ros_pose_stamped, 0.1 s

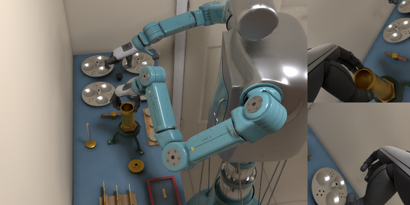R 508 -301 152, 34 -4 -94, 88 35 31, 35, tips 16 12 111, 15 81 112, 6 43 74. L 449 -40 195, 0 1 -100, -95 30 0, 45, tips 15 -16 124, 24 -76 126, 6 -75 126. Base. Camera 344 1092 1386, 0 -70 -72, -100 0 0
right_pose: {position: {x: 0.5078, y: -0.3007, z: 0.1518}, orientation: {x: 0.563, y: 0.807, z: 0.081, w: 0.155}}
right_gripper: {position: 0.0354}
right_thumb: {thumb_x: 0.0157, thumb_y: 0.0120, thumb_z: 0.1107}
right_index: {index_x: 0.0154, index_y: 0.0814, index_z: 0.1116}
right_middle: {middle_x: 0.0060, middle_y: 0.0433, middle_z: 0.0738}
left_pose: {position: {x: 0.4492, y: -0.0398, z: 0.1947}, orientation: {x: -0.592, y: 0.806, z: 0.002, w: 0.002}}
left_gripper: {position: 0.0450}
left_thumb: {thumb_x: 0.0153, thumb_y: -0.0155, thumb_z: 0.1242}
left_index: {index_x: 0.0239, index_y: -0.0758, index_z: 0.1256}
left_middle: {middle_x: 0.0061, middle_y: -0.0752, middle_z: 0.1257}
base: {forward: 0.0000, left: 0.0000, turn_left: 0.000}

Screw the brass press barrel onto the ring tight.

right_pose: {position: {x: 0.5077, y: -0.3006, z: 0.1519}, orientation: {x: 0.563, y: 0.807, z: 0.081, w: 0.155}}
right_thumb: {thumb_x: 0.0159, thumb_y: 0.0120, thumb_z: 0.1107}
right_index: {index_x: 0.0154, index_y: 0.0814, index_z: 0.1117}
right_middle: {middle_x: 0.0061, middle_y: 0.0433, middle_z: 0.0740}
left_pose: {position: {x: 0.4489, y: -0.0404, z: 0.1949}, orientation: {x: -0.593, y: 0.805, z: 0.001, w: 0.002}}
left_gripper: {position: 0.0306}
left_thumb: {thumb_x: 0.0164, thumb_y: -0.0334, thumb_z: 0.1212}
left_index: {index_x: 0.0229, index_y: -0.0673, index_z: 0.1243}
left_middle: {middle_x: 0.0061, middle_y: -0.0658, middle_z: 0.1233}
base: {forward: 0.0001, left: 0.0000, turn_left: 0.000}
